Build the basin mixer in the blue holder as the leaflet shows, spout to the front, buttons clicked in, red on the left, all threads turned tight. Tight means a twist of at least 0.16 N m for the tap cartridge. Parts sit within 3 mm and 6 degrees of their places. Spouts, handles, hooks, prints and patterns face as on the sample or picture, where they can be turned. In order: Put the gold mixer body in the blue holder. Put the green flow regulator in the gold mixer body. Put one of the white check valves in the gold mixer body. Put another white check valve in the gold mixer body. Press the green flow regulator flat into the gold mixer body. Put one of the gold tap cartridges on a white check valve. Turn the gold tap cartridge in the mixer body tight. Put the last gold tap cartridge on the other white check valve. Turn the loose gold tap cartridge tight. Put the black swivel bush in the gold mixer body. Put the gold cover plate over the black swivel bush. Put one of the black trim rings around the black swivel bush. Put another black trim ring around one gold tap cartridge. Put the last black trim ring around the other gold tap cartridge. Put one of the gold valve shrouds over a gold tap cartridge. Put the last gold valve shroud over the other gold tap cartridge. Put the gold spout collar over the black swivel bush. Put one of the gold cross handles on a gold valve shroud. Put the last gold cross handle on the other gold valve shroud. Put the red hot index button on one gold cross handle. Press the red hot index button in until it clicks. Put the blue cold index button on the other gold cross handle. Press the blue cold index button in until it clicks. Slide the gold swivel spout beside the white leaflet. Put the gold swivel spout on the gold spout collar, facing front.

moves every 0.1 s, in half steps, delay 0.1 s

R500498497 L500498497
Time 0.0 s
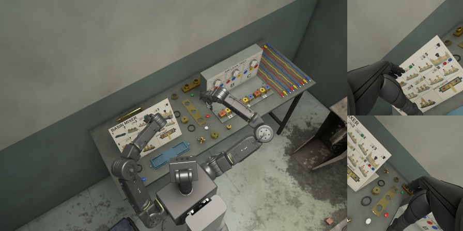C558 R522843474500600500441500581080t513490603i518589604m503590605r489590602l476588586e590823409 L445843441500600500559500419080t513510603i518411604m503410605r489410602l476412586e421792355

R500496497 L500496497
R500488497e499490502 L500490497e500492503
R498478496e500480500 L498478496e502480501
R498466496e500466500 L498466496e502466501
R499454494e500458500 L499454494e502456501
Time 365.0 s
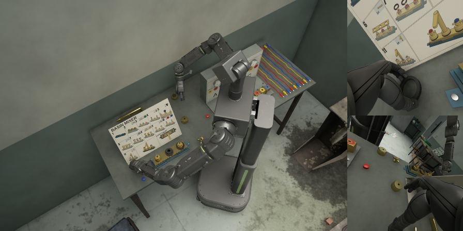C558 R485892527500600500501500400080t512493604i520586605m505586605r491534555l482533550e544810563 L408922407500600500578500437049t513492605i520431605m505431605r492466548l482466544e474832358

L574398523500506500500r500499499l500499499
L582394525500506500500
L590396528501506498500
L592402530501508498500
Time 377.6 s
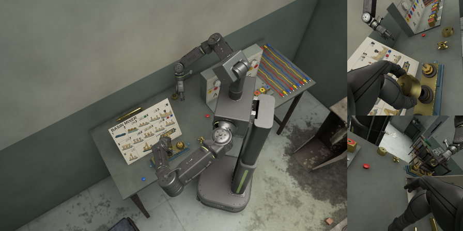C558 R485892527500600500501500400080t512493604i520586605m505586605r491534555l482533550e544810563 L458887425499600499482499402045t513488604i520431606m505430605r492466548l482466543e474807342

L418562465500510500500
L451570478
L479564488500504503500
L497542495
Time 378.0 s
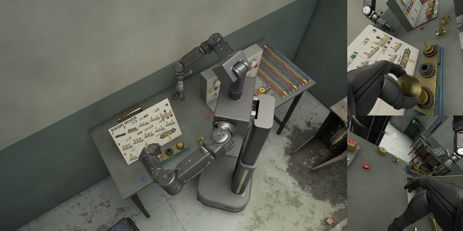C558 R485892527500600500501500400080t512493604i520586605m505586605r491534555l482533550e544810563 L443894418500600499477499403045t513488604i520431606m505430605r492466548l482466543e473814346

hold
L503504500
hold
hold
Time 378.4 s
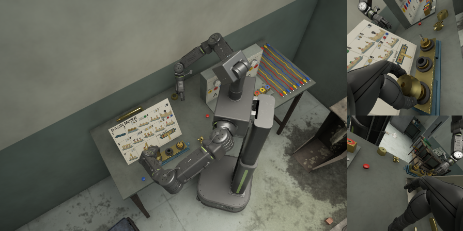C558 R485892527500600500501500400080t512493604i520586605m505586605r491534555l482533550e544810563 L441901418499600500476499403045t513488604i520431606m505430605r492466548l482466543e473817348

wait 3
L503498500
hold
hold
L503500500
L503504500498500499500
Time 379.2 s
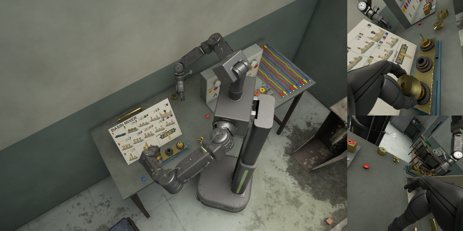C558 R485892527500600500501500400080t512493604i520586605m505586605r491534555l482533550e544810563 L441901418499600500476499403045t513488604i520431606m505430605r492466548l482466543e473817348

L504506498
L504510498
L503510500e495504509
L503512500e494504511
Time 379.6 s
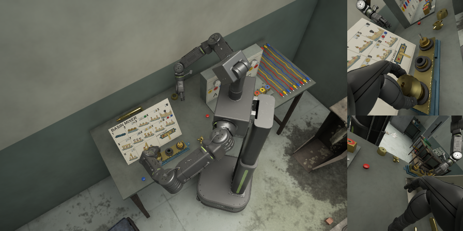C558 R485892527500600500501500400080t512493604i520586605m505586605r491534555l482533550e544810563 L442903418500600499476499403045t513488604i520431606m505430605r492466548l482466543e473818348

L501510498
L504512498
L503512500
L503512500
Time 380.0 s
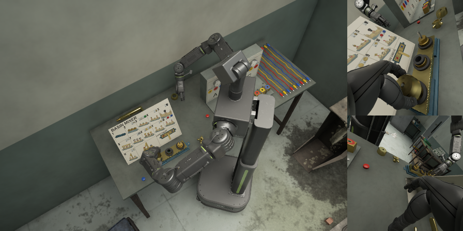C558 R485892527500600500501500400080t512493604i520586605m505586605r491534555l482533550e544811563 L442905418500600499476499403045t513489604i520431606m505431605r492466548l482466543e472819349

L501510498
L501512498
L503512500
L503512500
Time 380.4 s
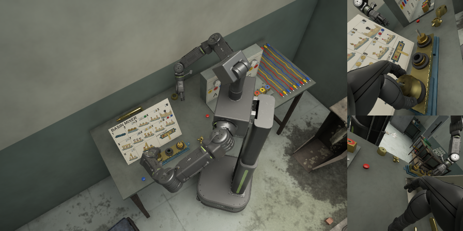C558 R485892527500600500501500400080t512493604i520586605m505586605r491534555l482533550e544811563 L442908418500600499476499403045t513489604i520431606m505431605r492466548l482466543e472820350

L501510498
L501510498
L503508500
L503504500
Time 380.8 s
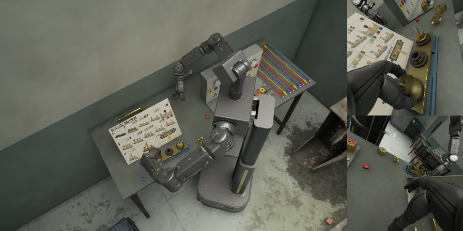C558 R485892527500600500501500400080t512493604i520586605m505586605r491534555l482533550e544811563 L442910418500600499476499403045t513489604i520431606m505431605r492466548l482466543e473822351

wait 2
L501502498t501488498i499506499m500506499
Lt500501500i500501500m500501500
L501500498i500499500m500499500
L501500498t500501500i500498500m500498500
Lt500501500i500498500m500498500
Lt500502500i500497500m500497500
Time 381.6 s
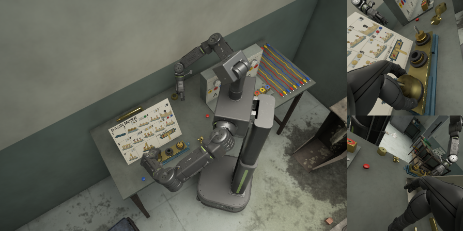C558 R485892527500600500501500400080t512493604i520586605m505586605r491534555l482533550e544811563 L442910418500600499476499403049t512491604i520430605m505429605r492466548l482466543e473822351

Lt500509500i500492500m500492500r500500502l500501502
Lt500513500i500487500m500487500r500501503
Lt500514500i499489500m500487500r500501503l501502503
Li499493500m500493500r500500505l500501504
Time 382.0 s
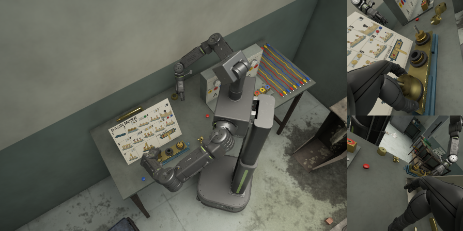C558 R485892527500600500501500400080t512493604i520586605m505586605r491534555l482533550e544811563 L442911418500600499476499403059t512496605i521424606m505424605r492466549l482466544e473822351

Lr500500504
hold
Lr500500502l501500501
Ll501500501
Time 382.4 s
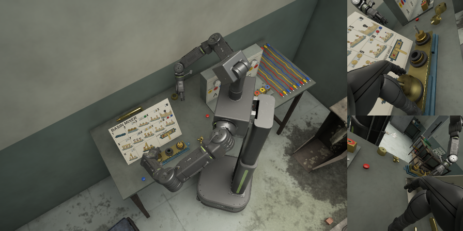C558 R485892527500600500501500400080t512493604i520586605m505586605r491534555l482533550e544811563 L442911418499600499476499403080t512507604i520415606m506414605r492467554l482468548e473822351

L503488500
L503468500
L516444500500504500500
L542424502501508498500l500500501e503452467
L575426509501518498500e506448464
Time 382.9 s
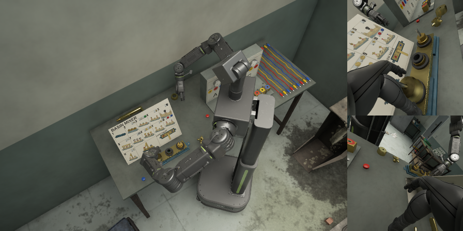C558 R485892527500600500501500400080t512493604i520586605m505586605r491534555l482533550e544811563 L442908418499600499476499403080t512507604i520415606m506414605r492466555l483468549e473820350

L607442514501530498500
L623466516500540500500
L628482516501546498500
L624494517500548497500e495498506
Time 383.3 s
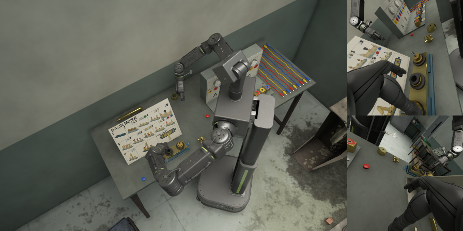C558 R485892527500600500501500400080t512493604i520586605m505586605r491534555l482533550e544811563 L454896419499600499464499407080t512508604i520415606m506414605r492466555l482468550e474812344

L622500518500548497500
L615502520500548497500
L611504525501548498500
L606508528501548498500
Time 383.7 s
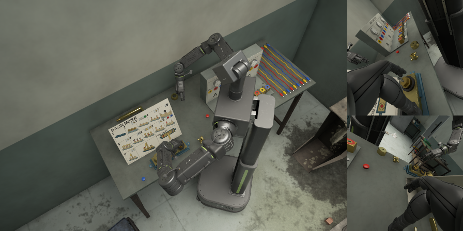C558 R485892527500600500501500400080t512493604i520586605m505586605r491534555l482533550e544810563 L477895423499600499437499422080t512508604i520415606m506414605r492466555l482468550e473812345

L603510534500548500500e470522563
L598514537500548500500e467524576
L596516543500548500500
L592520548501548498500
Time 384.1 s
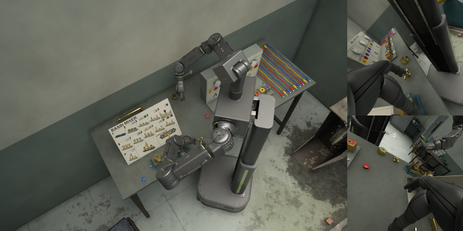C558 R485892527500600500501500400080t512493604i520586605m505586605r491534555l482533550e544810563 L493897428499600500420499440080t512508604i520415606m506414605r492466555l482468550e469816354

L591522552501548498500
L587524557501548498500
L587526562500546500500
L587530567500546500500e505546635
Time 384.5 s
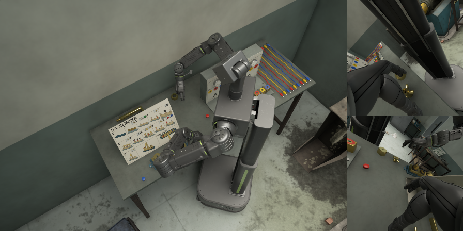C558 R485892527500600500501500400080t512493604i520586605m505586605r491534555l482533550e544810563 L510901438500600500405500469080t512508604i520415606m506414605r492466555l482468550e465823372

L589532571500546500500e519550636
L593536572501546498500e540564627
L595538573501546498500e557568620
L584538565503538500500e564564600
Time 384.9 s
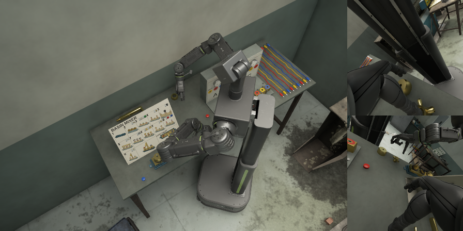C558 R485892528500600500501500400080t512493604i520586605m505586605r491534555l482533550e544811563 L523906449500600499400500493080t512508604i520415606m506414605r492466555l482468550e467832395

L565538550503526500500e560556569
L540530530503514500500e545544533
L518518512e526526513
Le510512503
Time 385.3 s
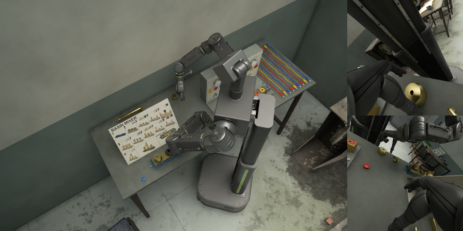C558 R485892528500600500501500400080t512493604i520586605m505586605r491534555l482533550e544810563 L538913460501600500401501515080t512508604i520415606m506414605r492466555l482468550e478842409

hold
hold
hold
hold
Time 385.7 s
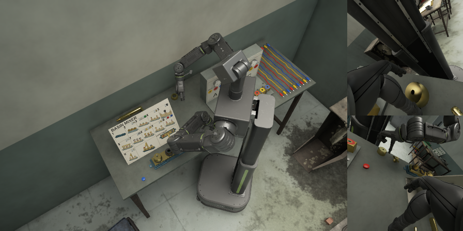C558 R485892527500600500501500400080t512493604i520586605m505586605r491534555l482533550e544811563 L538914461501600500401501516080t512508604i520415606m506414605r492466555l482468550e479844409

hold
L501500496
hold
hold
hold
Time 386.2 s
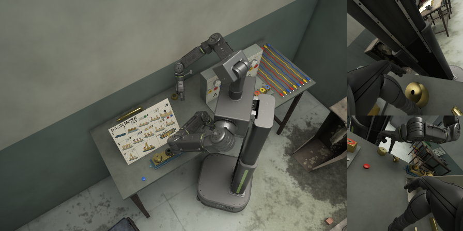C558 R485892527500600500501500400080t512493604i520586605m505586605r491534555l482533550e544811563 L538914461501600500401501515080t512508604i520415606m506414605r492466555l482468550e479844409

L498508499499500502500t500496501i500500499m500502500
L494518501t500494501i500502500m500505500
L494528501t500494500i500502499
L494534501i501499499m500505500
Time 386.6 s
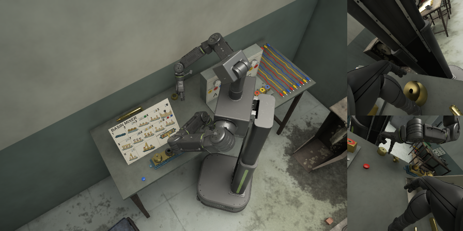C558 R485892527500600500501500400080t512493604i520586605m505586605r491534555l482533550e544811563 L537916461500600500401500516072t513503605i519419607m506417605r492466555l482468550e479844409

L498534499t500498499i501497498m500505500
L500530497t500496500i501497498m500505500
L502522497t500495500i500492498m500505500
L501514498t500494500m500505500
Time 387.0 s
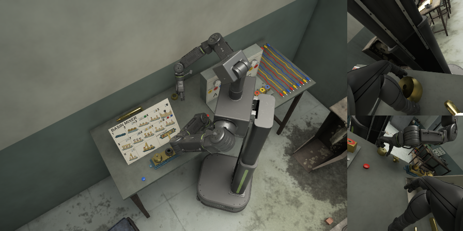C558 R485892527500600500501500400080t512493604i520586605m505586605r491534555l482533550e544811563 L537922461500600500401500516064t513499604i520421607m505423605r492466555l482468550e481847409

Lt500495500m500505500
L501502498t500495500m500505500
Lt500495500m500505500
Lt500495500m500505500
Lt500496500m500501500
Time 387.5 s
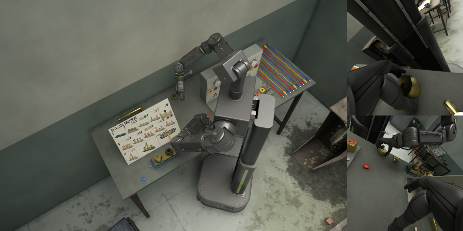C558 R485892527500600500501500400080t512493604i520586605m505586605r491534555l482533550e544811563 L537923461500600500401500516058t513492604i520413605m505429605r492466555l482468550e482848409

Lt500496500i500502501m500502500
Lt501487499i500507502m500506499r500500498l500499498
Lt501479497i500511503m500511498l501500498
Lt501478496i499510502m500512497r500500497l501500498
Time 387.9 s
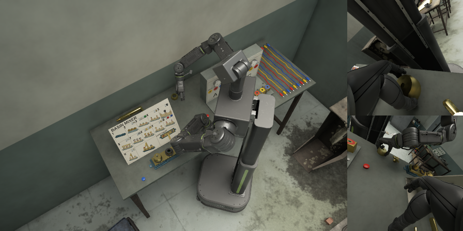C558 R485892527500600500501500400080t512493604i520586605m505586605r491534555l482533550e544811563 L537923461500600500401500516055t513490605i520415606m505430606r492466555l482467550e482848409

Li499508501m500515497l501500498
Li500505500m499517496r500500498l500500498
Lt500481496m499518496r500500498l500500498
Li500501500r500500498l500500498
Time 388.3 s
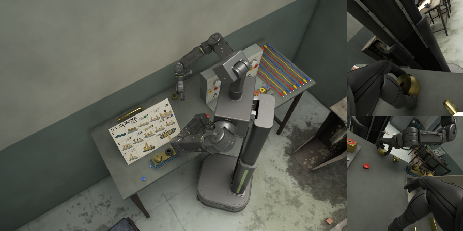C558 R485892527500600500501500400080t512493604i520586605m505586605r491534555l482533550e544811563 L537923461500600500401500515046t514486604i519426608m505428605r492467552l483467547e482848409

hold
Lt499481496r500500498l500500498
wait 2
L497480495t498481496m501518496r500499498l500499499
L488462493502498501500
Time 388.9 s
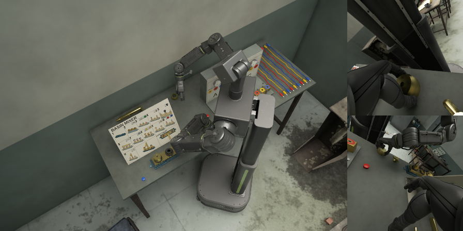C558 R485892527500600500501500400080t512493604i520586605m505586605r491534555l482533550e544811563 L537923461500600500401500515046t514486604i519426608m504428605r492467549l482467544e482848409

L463440483502494501500
L436428474500490500500
L412422466500486500500r499499499l500499499e439442436
L402422463500482500500e441436427
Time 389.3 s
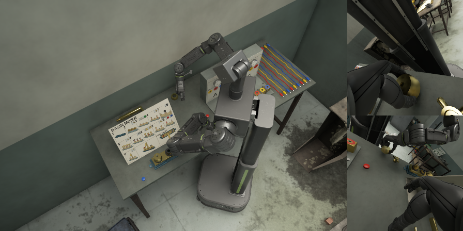C558 R485892528500600500501500400080t512493604i520586605m505586605r491534555l482533550e544811563 L531915459499600500401499513046t513486604i519426608m505428606r492466548l482466543e476843405

L396426460500480500500e448436420
L396428458498478499500e458440418
L396430458498478499500e467442417
L394430459499478502500e474442418
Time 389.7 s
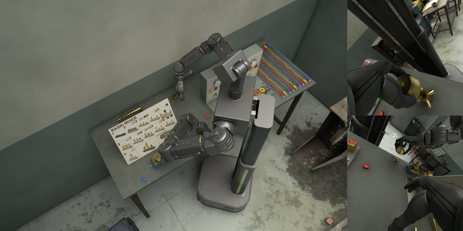C558 R485892527500600500501500400080t512493604i520586605m505586605r491534555l482533550e544810563 L514902453500600500400500501046t513486604i519426608m505428606r491465547l482465543e467832391

L393432458499478502500e482444424
L393436458499478502500e488446426
L390452455498478499500e494454434
L390474458500480500500
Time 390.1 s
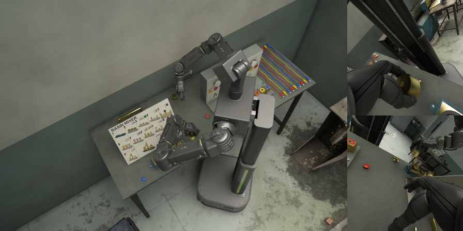C558 R485892527500600500501500400080t512493604i520586605m505586605r491534555l482533550e544810563 L495890446499600500401499488046t513486604i519426608m505428606r491465547l482465543e463822377

L412524466500482500500
L442566477500484500500
L473584486499488502500
L491574493499492502500
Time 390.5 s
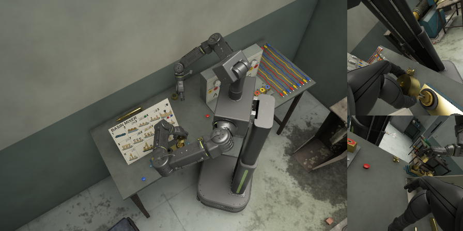C558 R485892527500600500501500400080t512493604i520586605m505586605r491534555l482533550e544810563 L479892440500600500403500477046t513486604i519426608m505428606r491465547l482465543e464821369

L500546497
Lt498481496r500499500
hold
hold
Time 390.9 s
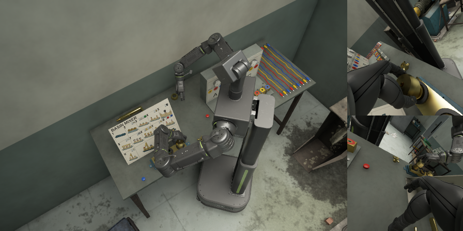C558 R485892527500600500501500400080t512493604i520586605m505586605r491534555l482533550e544810563 L477902439500600499404500473046t513486604i519426608m505428606r491465547l482465543e466826371

hold
L502500497
L502502497
L501506496503500500500
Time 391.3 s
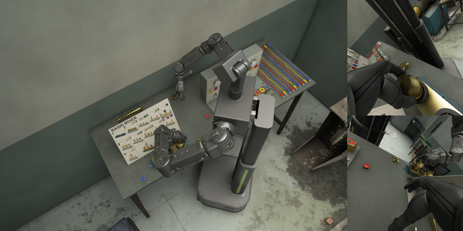C558 R485892527500600500501500400080t512493604i520586605m505586605r491534555l482533550e544810563 L478902439500600499404500473046t512486604i519426608m505428606r491464547l482465543e466826371

L501508496
L502510497
L502510497500500500500
L501512498
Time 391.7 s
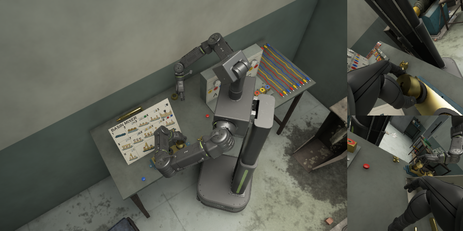C558 R485892527500600500501500400080t512493604i520586605m505586605r491534555l482533550e544810563 L478903439500600500404500473046t512486604i519426608m505428606r491464547l482465543e467827370

L501512498
L501512498
L501510498e498502509
L501510498e498500509
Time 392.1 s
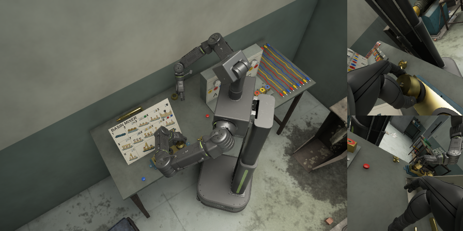C558 R485892527500600500501500400080t512493604i520586605m505586605r491534555l482533550e544810563 L478906439500600500404500473046t512486604i519426608m505428606r491464547l482465543e467828371

L501510498
L502512497
L502512497
L502512497t501481496
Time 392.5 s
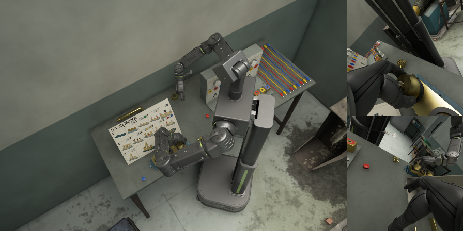C558 R485892527500600500501500400080t512493604i520586605m505586605r491534555l482533550e544810563 L478908439500600500404500473046t512486604i519426608m505428606r491464547l482465543e467828372

L501512498
hold
L501504498
hold
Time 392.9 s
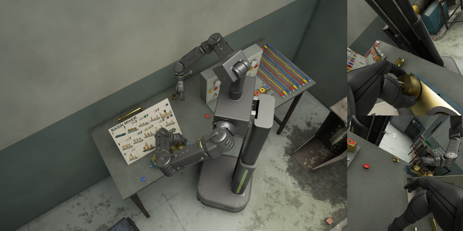C558 R485892527500600500501500400080t512493604i520586605m505586605r491534555l482533550e544810563 L477910439500600500404500473046t513486604i519426608m505428606r491464547l482465543e467830373

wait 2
R501476498 L502500497t500490499m500510499
R501452498 Lt500499500i500501500m500501500
R501416498501500498500 Lt500501500i500499500m500499500
R504392498502502497500 L501496498t500501500i500498500m500498500
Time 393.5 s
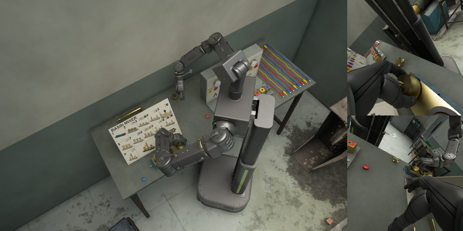C558 R485889528500600500501500400080t512493604i520586605m505586605r491534555l482533550e545809564 L477910439500600500404500473047t513487605i519426608m505428606r491464547l482465543e468830373

R509380502506510489500 L501480498t500502500i500497500m500498500
R515386507512518482500 L502458494t500502500i500497500m500498500
R518412509517526475500 L504434475t500503500m500497500
R520438511521530473500e505468504 L507422449t500506500i500496499m500498500r500501502l500501502
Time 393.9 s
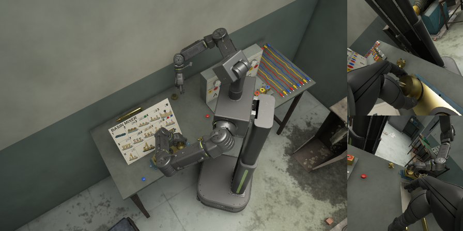C558 R486871528504600503496503400080t512493604i520586605m505586605r491534555l482533550e551803566 L478908439500600500404500473053t513489605i519423607m505425606r491464547l482465543e467828372

R517464511522532472500e499478502 L511430416t500508500i500495499r500502505l500501504
R517478511524532473500e494484501 L512448392r500500504
R517488511523534475500 L516468374r500500502e535454392
R516494512524534476500 L517480367i500500499r500500502l501501503
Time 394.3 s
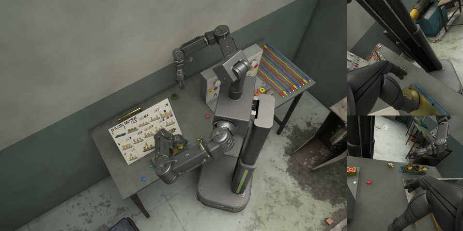C558 R490862531522597513480518404080t512493604i520586605m505586605r491534555l482533550e552798566 L479896428499600500404500473063t513497605i519419607m505423606r492466551l482466546e468821358

R513500513525536479500 L518488366
R512504514526536480500 L515492366i500503499
R510506513527536486500 L515494369i501503499r500500502l500500502
R508508512527536486500 L516494374i501504500
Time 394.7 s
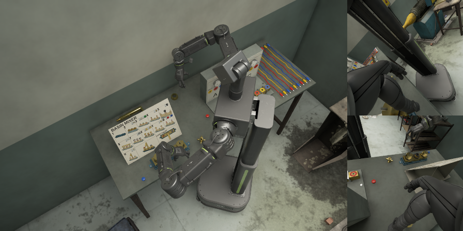C558 R492862534538590521464535414080t512493604i520586605m505586605r491534555l482533550e551797566 L481893405500600501404500473064t513498605i519419606m505423606r492466553l482467549e478814340

R507508513527538488500 L515494394r500500502
R506510512526538490500 L511496419
R504510514526538493500 L506498454
R502512514525540494500e487486500
